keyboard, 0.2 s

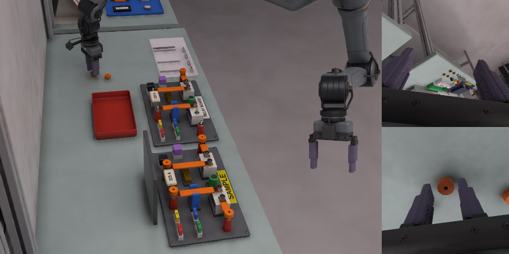R -367 1064 1736, 0 100 0, -59 0 81, 39. L 426 861 954, 6 86 -51, 82 -34 -47, 94. Base. Camera 1098, 3 61 79, 100 -5 0

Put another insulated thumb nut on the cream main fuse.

R> f9
